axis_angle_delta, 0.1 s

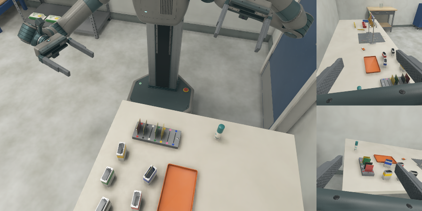R 594 -232 251, 32 93 -18, 95 -30 9, 128. L 553 340 411, 92 -20 -32, -16 -97 16, 128. Camera 1190 201 859, -59 -11 -80, -19 98 0

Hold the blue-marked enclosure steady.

right position: 0.0 0.0 -2.9
left position: 0.0 0.0 -2.9
